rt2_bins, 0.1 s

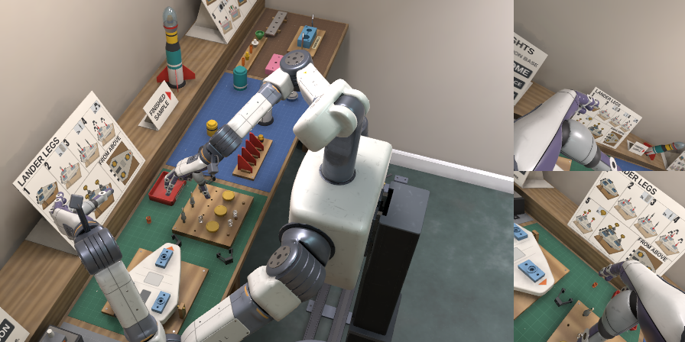R 500 -130 1022, 0 16 -99, 97 23 4, 96, tips 15 -12 123, 24 105 124, 6 106 125, -10 40 66, -22 39 59. L 565 223 1358, 21 -94 -26, -93 -27 26, 96, tips 15 12 123, 21 -106 124, 4 -106 125, -13 -107 122, -28 -104 102. Camera -85 924 2364, 23 -65 -72, -94 -34 1

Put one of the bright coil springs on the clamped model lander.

0 127 123 123 124 128 130 0 128 128 128 128 128 128 128 128 128 128 128 128 128 128 128 128 128 128 128 128 128 0 128 128 128 128 128 128 128 128 128 128 128 128 128 128 128
